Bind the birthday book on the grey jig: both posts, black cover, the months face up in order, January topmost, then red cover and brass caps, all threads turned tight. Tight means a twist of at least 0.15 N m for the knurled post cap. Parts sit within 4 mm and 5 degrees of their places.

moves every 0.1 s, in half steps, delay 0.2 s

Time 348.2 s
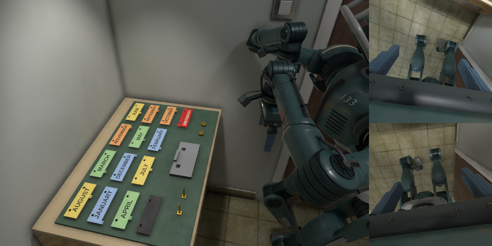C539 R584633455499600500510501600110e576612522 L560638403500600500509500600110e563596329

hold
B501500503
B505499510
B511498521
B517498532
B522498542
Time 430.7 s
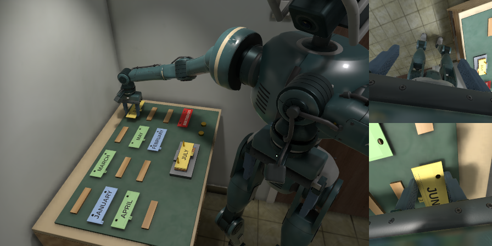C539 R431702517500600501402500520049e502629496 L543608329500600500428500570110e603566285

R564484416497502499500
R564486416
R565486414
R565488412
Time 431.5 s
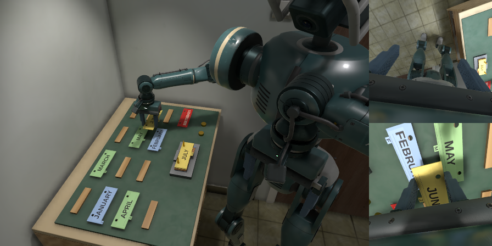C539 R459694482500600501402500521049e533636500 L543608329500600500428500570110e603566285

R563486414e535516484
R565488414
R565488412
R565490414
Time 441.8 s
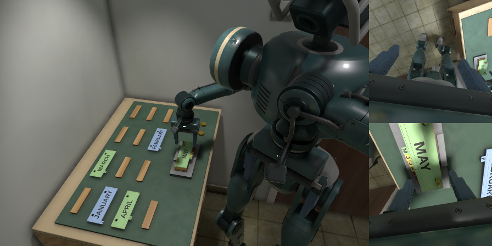C539 R497694454500600499402500519066e566638490 L543608329500600500428500570110e603566285

R424500416499500498500e387566455
R426502414e381546461
R426508416e380530465
R427516417
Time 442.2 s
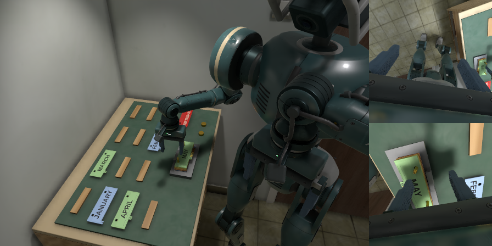C539 R483692438500600500402500520066e545651484 L543608329500600500428500570110e603566285

R427522417
R427524417
R429526417
R429526417
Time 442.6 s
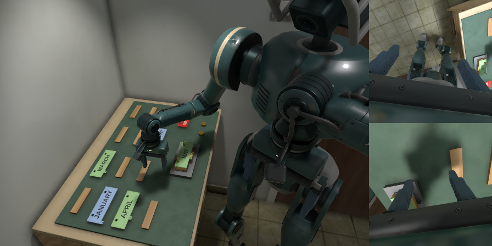C539 R467695420500600500402500520066e522657474 L543608329500600500428500569110e603566285

R433526422
R442522431
R459516449498498501500
R474510469
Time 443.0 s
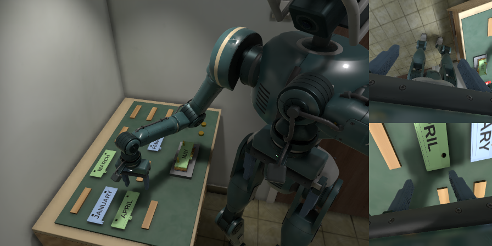C539 R452701404500600501402500521066e506659458 L543608329500600500428500570110e603566285

R488506485
hold
R500500500
hold
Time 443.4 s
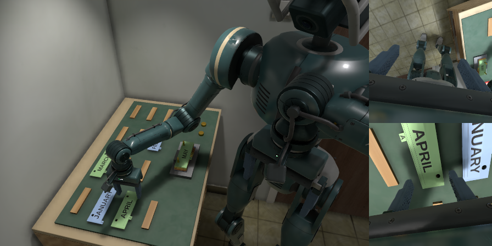C539 R447703398500600500402500520066e501658450 L543608329500600500428500570110e603566285

R500502500
R501516502500502500500
R503532501502502499493
R503532501500502500500
R500522500
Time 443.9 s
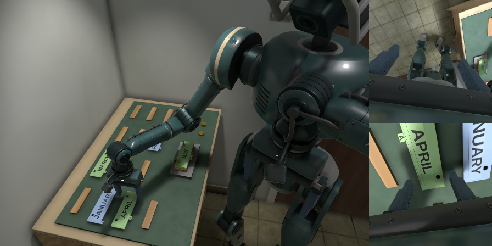C539 R447705398500600500402500521066e501658450 L543608329500600500428500570110e603566285

R500512500
hold
hold
R500500500500500500486
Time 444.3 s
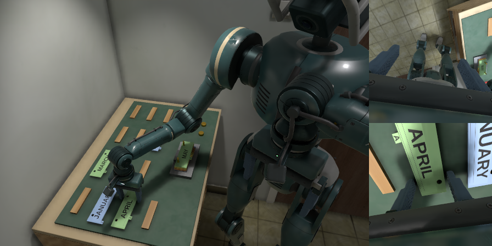C539 R447709398500600500402500521059e502659450 L543608329500600500428500570110e603566285

hold
hold
hold
R500500500500500500493
hold
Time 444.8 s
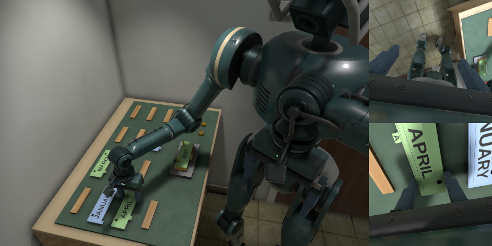C539 R447709398500600500402500521049e502659450 L543608329500600500428500570110e603566285

R500498500
R500488500e502502495
R501476504
R512462515
R526452531
R546456552
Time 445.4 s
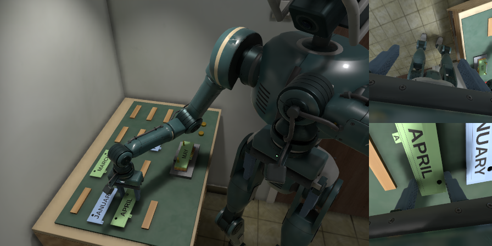C539 R447706399500600500402500521049e503659449 L543608329500600500428500570110e603566285

R560466568
R564472575
R565474577
R565474577502500499500e550470590
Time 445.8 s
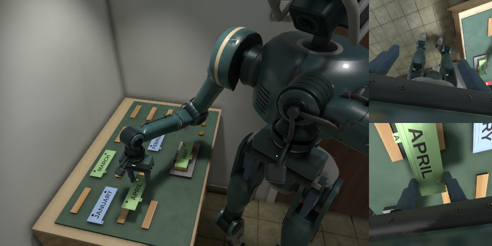C539 R458697410500600499402500521049e509659461 L543608329500600500428500570110e603566285

R566474579e539450605
R565476577e551448597
R567480576
R569488576
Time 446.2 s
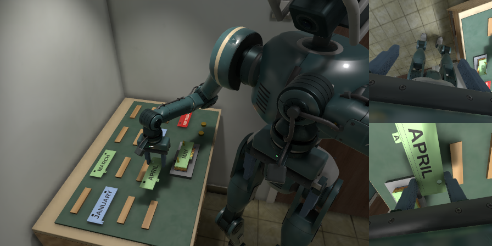C539 R472691427499600500402499520049e520653480 L543608329500600500428500570110e603566285

R569494578
R568498580e614452537
R568500580e619448524
R563506571503500501500e611450510
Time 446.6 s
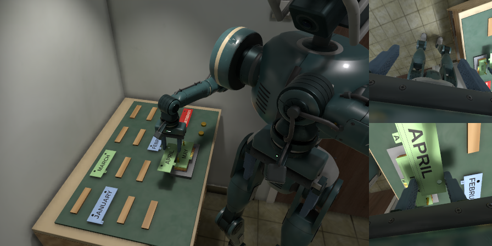C539 R487689443500600500402500520049e538642495 L543608329500600500428500569110e603566285

R553512560e600466489
R531520536e570490476
R513524514e534508476
R503516503
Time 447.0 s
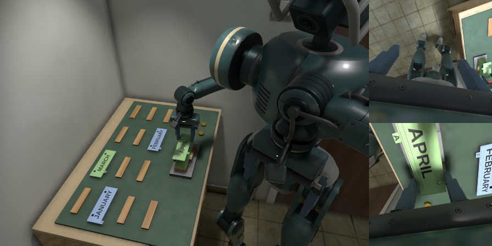C539 R499691457500600500402500520049e562632497 L543608329500600500428500570110e603566285

hold
hold
R499502496e501510491
R497506492e503518484
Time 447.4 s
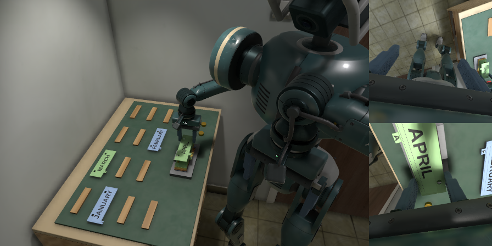C539 R500694458500600500402500520049e567633493 L543608329500600500428500570110e603566285

R498510494e506518481
R501514497e508516480
R502518499e506510487
R500520500e502506493
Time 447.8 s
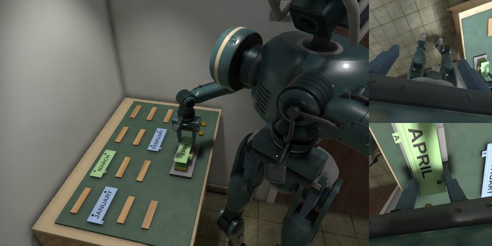C539 R500695457500600500402500520049e567636491 L543608329500600500428500570110e603566285

R500520500e501504496
R500520500e501504496
R500514500e501502496
hold
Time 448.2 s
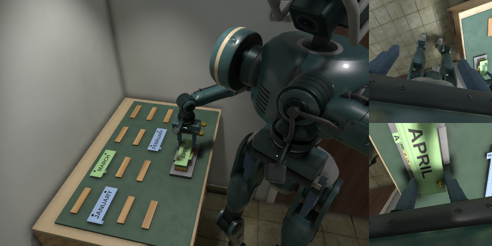C539 R500699457500600500402500520049e568638489 L543608329500600500428500569110e603566285

hold
hold
R500498500500500500517
hold
R500488500
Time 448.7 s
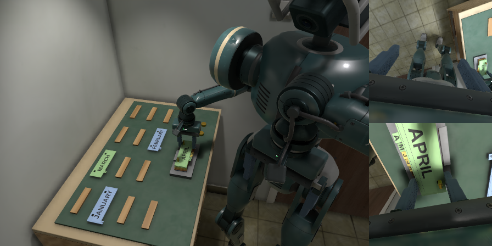C539 R500701457500600500402500520049e568638488 L543608329500600500428500570110e603566285

R496474501
R477462500
R453458497
R424472495
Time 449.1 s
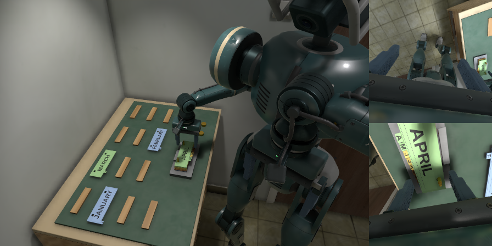C539 R499698457500600500402500520066e568638489 L543608329500600500428500570110e603566285

R405494495
R394508494
R394512492e395534486
R394514492
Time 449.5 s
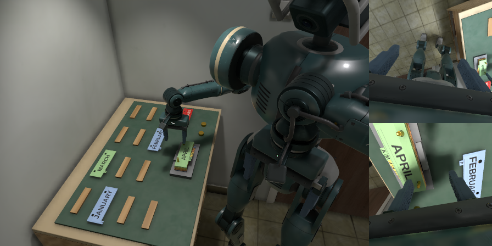C539 R485692456500600500402500520066e552643491 L543608329500600500428500570110e603566285

R396516494498500501500
R394518494
R394518494
R394516494500498500500
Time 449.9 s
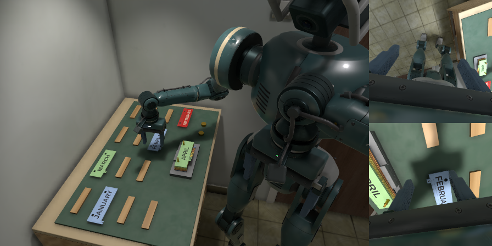C539 R462695455500600500402500520066e529649488 L543608329500600500428500569110e603566285

R396516492
R396518492
R397518491
R404516493
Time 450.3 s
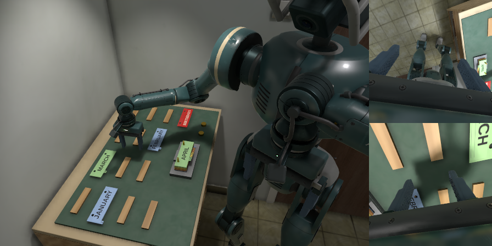C539 R439698454501600500402501520066e509648482 L543608329500600500428500570110e603566285

R415514493
R439510494
R463506496
R484504497
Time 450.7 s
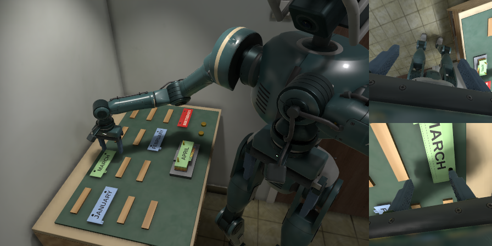C539 R418701453501600500402501520066e491643472 L543608329500600500428500570110e603566285

hold
hold
hold
hold
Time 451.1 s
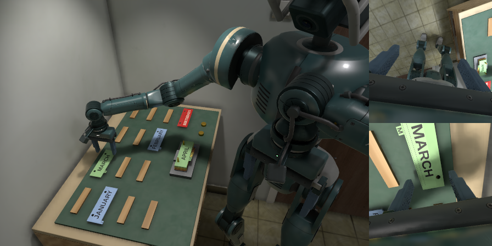C539 R413702452500600500402500520066e486642468 L543608329500600500428500570110e603566285

R500500500
R501510502
R502526506
R504532505500502500493
R501526502
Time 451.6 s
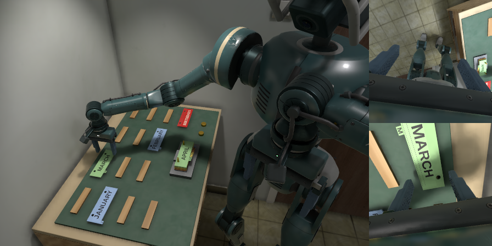C539 R413703452500600500402500520066e487642468 L543608329500600500428500570110e603566285

R500518500
hold
hold
R500500500500500500486
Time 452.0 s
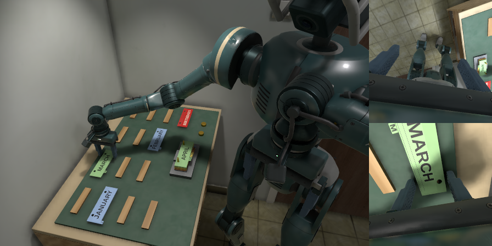C539 R413708453500600500402500521059e487643466 L543608329500600500428500570110e603566285

hold
hold
R500500500500500500493
hold
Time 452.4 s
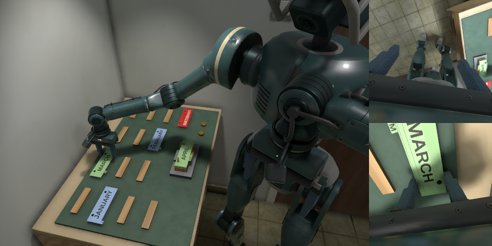C539 R413709453500600500402500521050e487643466 L543608329500600500428500570110e603566285

hold
R500498500
R500488500
R503474501
R525460504
R550452504e547512543
R579460507
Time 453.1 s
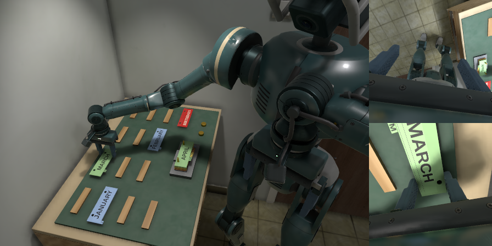C539 R414706453500600500402500521049e487643468 L543608329500600500428500570110e603566285

R598474508
R609482509
R608482507
R608482507
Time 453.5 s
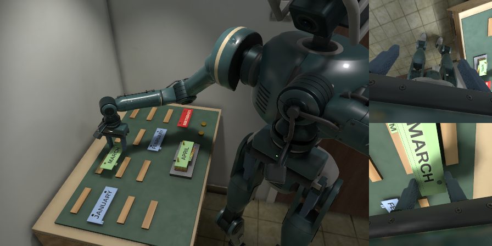C539 R429698454499600500402499521049e501646478 L543608329500600500428500570110e603566285

R608482507
R610482506e599504523
R610482506
R608482507
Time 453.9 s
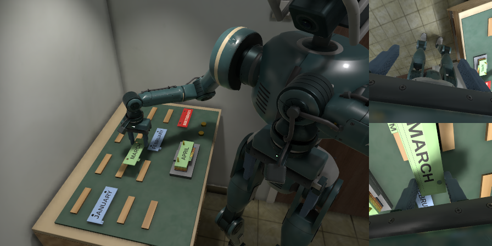C539 R452694455500600500402500520049e521648487 L543608329500600500428500569110e603566285

R608482507
R608486505500500500500
R608492505
R599500506502500499500
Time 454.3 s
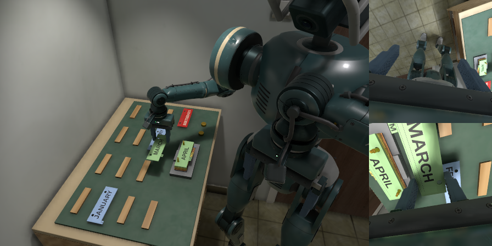C539 R476690456500600500402500520049e543645491 L543608329500600500428500570110e603566285

R586510504
R554520502e561478487
R524524502
R504516501
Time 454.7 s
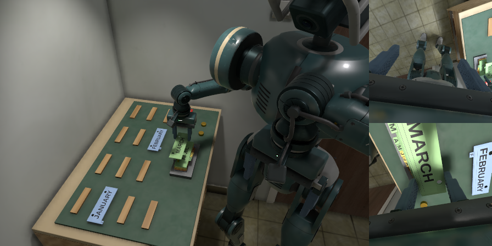C539 R497690457500600500402500520049e565637491 L543608329500600500428500570110e603566285

R500506500
hold
hold
R499502496
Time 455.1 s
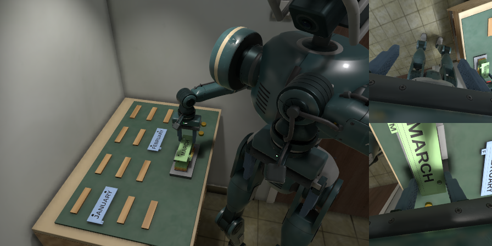C539 R500694457500600500402500520049e569636490 L543608329500600500428500570110e603566285

R496506495500498500500
R497510497
R499514498
R500516500
R500516500
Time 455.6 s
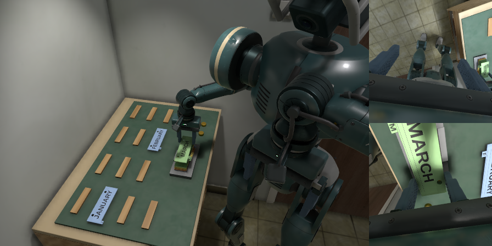C539 R500695457500600500402500519049e568637490 L543608329500600500428500570110e603566285

R502516499
R502516499
R500512500
hold
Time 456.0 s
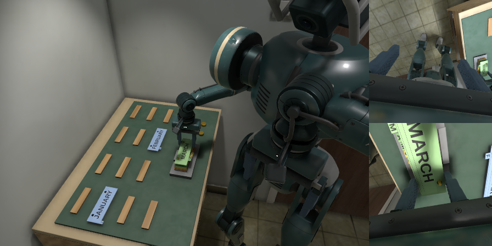C539 R500698457500600500402500519049e568638489 L543608329500600500428500570110e603566285

hold
hold
R500498500500500500517
hold
hold
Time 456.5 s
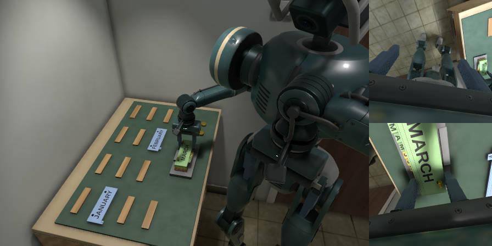C539 R500700457500600500402500519049e568638489 L543608329500600500428500570110e603566285

hold
hold
hold
R500496500
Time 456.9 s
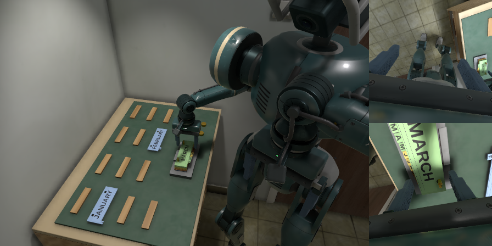C539 R500700457500600500402500519066e568638489 L543608329500600500428500570110e603566285

R500486500
R494472506
R481460519
R464466536
R444486553e460504518
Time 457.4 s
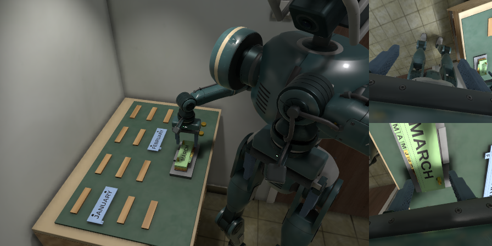C539 R499696457500600500402500519066e568637490 L543608329500600500428500570110e603566285

R434506565
R433520568500502500500
R432528566
R434532565
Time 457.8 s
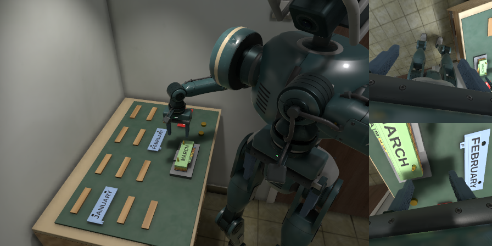C539 R489693467500600500402500519066e560637494 L543608329500600500428500570110e603566285

R439532561
R447530554
R458522542
R472514529
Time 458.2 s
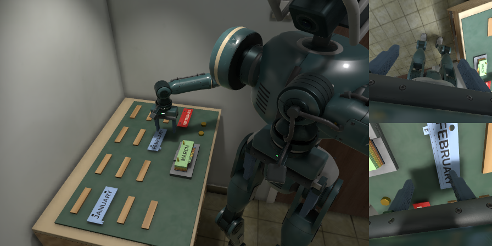C539 R474699481501600500402501520066e548638497 L543608329500600500428500570110e603566285

R486508515
hold
hold
R500500500
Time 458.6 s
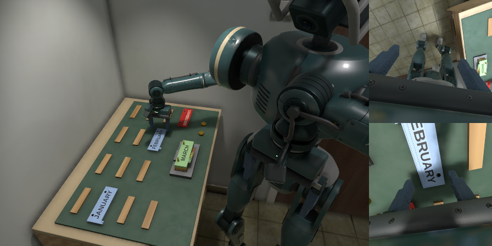C539 R468703488501600500402501520066e542638498 L543608329500600500428500569110e603566285

hold
R500510500
R501526497
R503534497500500500493e502516487
R502530499
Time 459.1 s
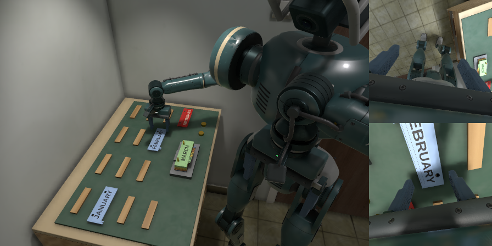C539 R467704488500600500402500520066e542638498 L543608329500600500428500570110e603566285

R502518499
hold
R500502500
R498500501500500500486
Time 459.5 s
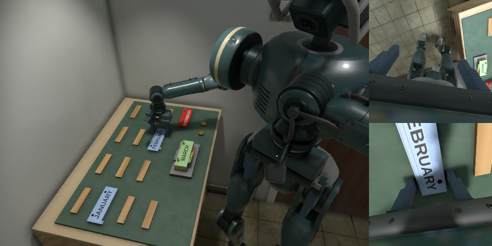C539 R468710488500600500402500520059e542641496 L543608329500600500428500570110e603566285

hold
R500500500
R500500500500500500493
hold
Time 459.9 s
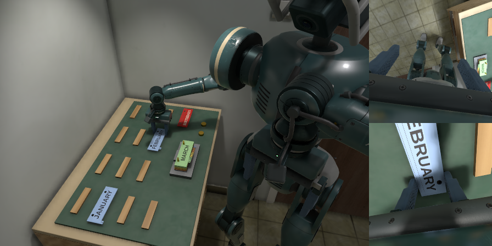C539 R468710488500600500402500520050e542641496 L543608329500600500428500570110e603566285

R500500500
R500498500
R500488500
R502476499
R511458490
R525444474
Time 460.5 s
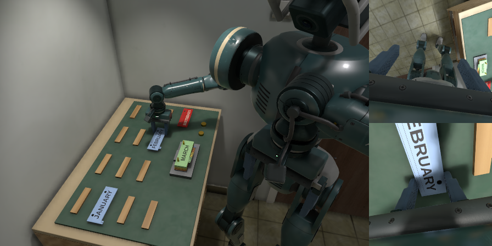C539 R468708488500600500402500520049e542641496 L543608329500600500428500570110e603566285

R544444457
R559452444
R567456437
R568460434e554496485
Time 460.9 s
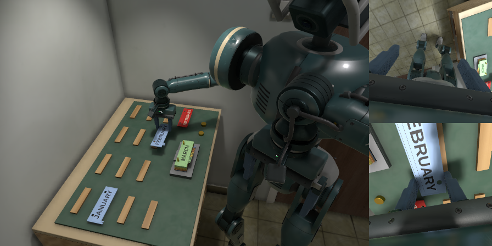C539 R475697481500600501402500520049e548638497 L543608329500600500428500570110e603566285

R569470431
R571484431
R567498437
R556510447
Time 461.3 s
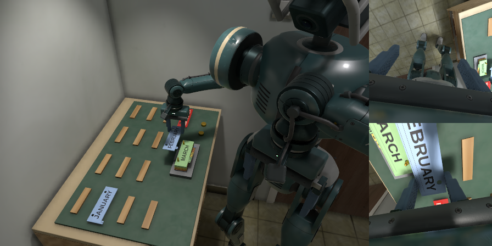C539 R490690467500600501402500520049e559636495 L543608329500600500428500569110e603566285

R533520467
R514524487
R503516497
hold
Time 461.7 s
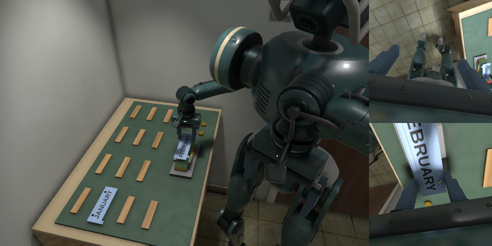C539 R500692458500600500402500520049e568636491 L543608329500600500428500570110e603566285

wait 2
R499502498500498500500
R496506495
R496512495500498500500
R499518498
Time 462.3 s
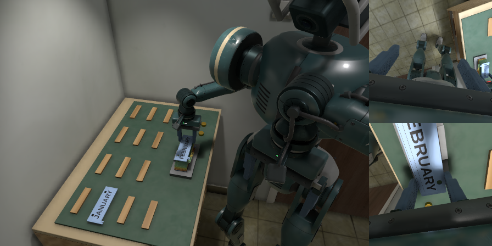C539 R500694457500600500402500519049e568636490 L543608329500600500428500570110e603566285

R500522500
R502522499
hold
hold
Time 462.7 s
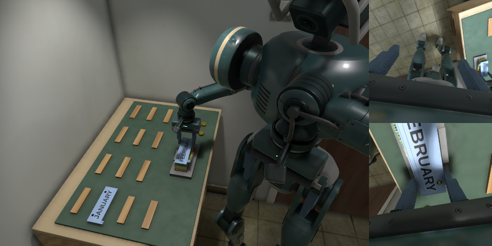C539 R500697457500600500402500519049e567637490 L543608329500600500428500570110e603566285

hold
R500500500500500500517
R500498500
R500486500
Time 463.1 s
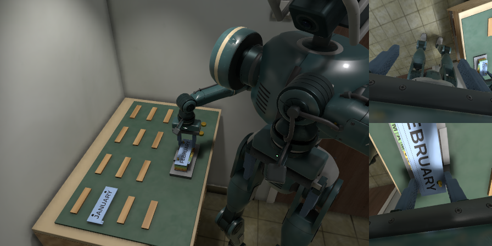C539 R500699456500600500402500518049e568637489 L543608329500600500428500569110e603566285

R495474498e496504499
R473468482
R448470461
R426482445
